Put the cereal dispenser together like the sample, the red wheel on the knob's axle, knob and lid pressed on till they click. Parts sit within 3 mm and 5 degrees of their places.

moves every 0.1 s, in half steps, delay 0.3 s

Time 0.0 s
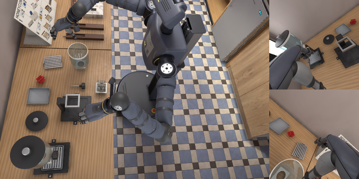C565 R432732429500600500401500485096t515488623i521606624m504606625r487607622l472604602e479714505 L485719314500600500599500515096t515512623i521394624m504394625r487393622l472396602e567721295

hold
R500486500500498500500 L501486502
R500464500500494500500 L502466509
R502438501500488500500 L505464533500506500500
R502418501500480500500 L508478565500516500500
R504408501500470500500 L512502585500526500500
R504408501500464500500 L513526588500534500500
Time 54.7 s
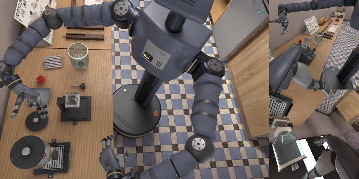C565 R415714311512512401586548516096t515488623i524605624m506606625r490540566l479539559e431682420 L514708277538576552574508434076t515499624i523408625m507408626r490460565l479461559e577652269

R460570599541558427500
R464562598538556428500
R469556595535554433500
R473548590529550438500
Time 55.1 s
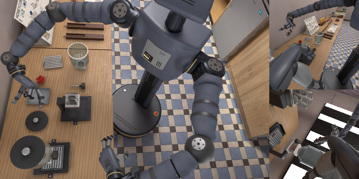C565 R403733332486547413598492480096t515488623i524605624m506606625r490540566l479539559e434683433 L514708277538576552574508434076t515499624i523408625m507408626r490460565l479461559e577652269

R476540587526548441500
R478532581522544446500
R480526573520540454500
R484522566516538459500
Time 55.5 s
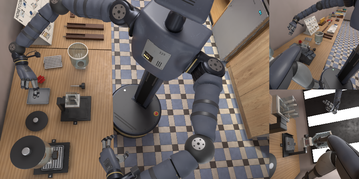C565 R397746353486573433569459440096t515488623i524605624m506606625r490540566l479539559e436681442 L514708277538576552574508434076t515499624i523408625m507408626r490460565l479461559e577652269

R485516558513534464500
R487512550511528470500
R489508543509524476500
R493506531506518481500
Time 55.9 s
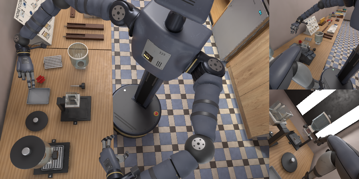C565 R393752369496585447532451419096t515488623i524605624m506606625r490540566l479539559e438678448 L514708277538576552574508434076t515499624i523408625m507408626r490460565l479461559e577652269

R496504522504512487500
R496502513502508492500
hold
R500500500
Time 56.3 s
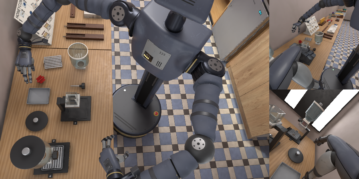C565 R391753377503588452510452413096t515488623i524605624m506606625r490540566l479539559e439676451 L514708277538576552574508434076t515499624i523408625m507408626r490460565l479461559e577652269

hold
hold
R502522499506500500500t500506501i500490501m500493500
R501548498515500500500t500512501i500485501m500488500
R501572496522500502500t500512501i500487500m500488500
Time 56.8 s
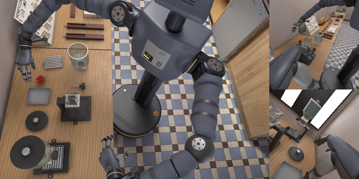C565 R390754378503588453506453412096t515488623i524605624m506606625r490540566l479539559e439676451 L514708277538576552574508433076t515499624i523408625m507408626r490460565l479461559e577652269

R499590496530500503500t500513500i500489500m500488500
R502600494537500503500t500512500i500488500m500488500
R500598494537500503500t500513500i500488500m500488500
R499586496532500503500t500512500i500488500m500488500
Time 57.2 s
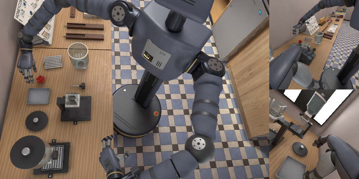C565 R391765378503593464507464407077t515500624i524590625m506594625r490540566l479539559e438682446 L514708277538576552574508433076t515499624i523408625m507408626r490460565l479461559e577652269

R501572496528500504500t500511500i500488500m500488500
R501554498518500503500t500510500i500489500m500488500
R501536498508500500500t500509500i500494500m500489500
R502518501t500508500i500497500m500495500
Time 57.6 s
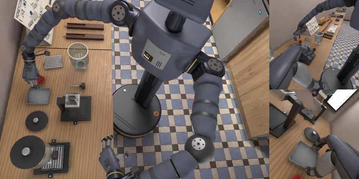C565 R390786378501599489507488401046t515516624i524574625m506578625r490540566l479539559e437690435 L514708277538576552574508433076t515499624i523408625m507408626r490460565l479461559e577652269

Rt500503500m500497500
Ri500498500
Rt500506499i499496499m500495499r500500499l500500499
Rt500502500i499500500m500499500r500501500l500500501
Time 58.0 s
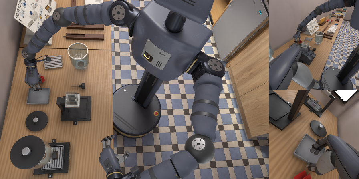C565 R391793378501600495507495400025t515526625i524566626m506567625r490540566l479539559e437693431 L514708277538576552574508434076t515499624i523408625m507408626r490460565l479461559e577652269

Ri500501500r500501500l500500501
R500508500r500500501
R502522499
R504532499
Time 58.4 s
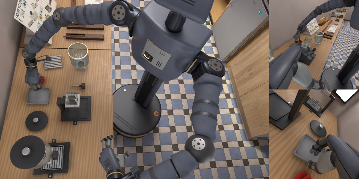C565 R391792378501600495507494400020t515529624i523564625m506564625r490540566l479539560e437693431 L514708277538576552574508434076t515499624i523408625m507408626r490460565l479461559e577652269

R504538499500502500500
R502536501
R501528498
R500518500
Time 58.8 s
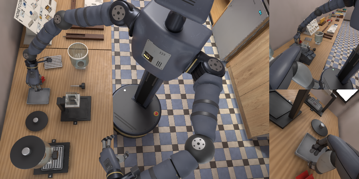C565 R391797378501600494507494400022t515528624i524565625m506565625r490540567l479539560e439699427 L514708277538576552574508434076t515499624i523408625m507408626r490460565l479461559e577652269

hold
hold
hold
Rt500506500i500495500m500495500
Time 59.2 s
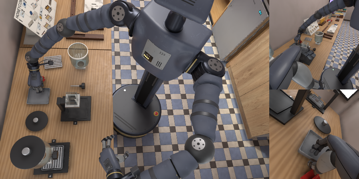C565 R391803378501600494507494400022t515528624i524565625m506565625r490540567l479539560e441704422 L514708277538576552574508433076t515499624i523408625m507408626r490460565l479461559e577652269

hold
Ri500495500m500495500
Rt500505500i500495500m500495500
Rt500505500i500495500m500495500
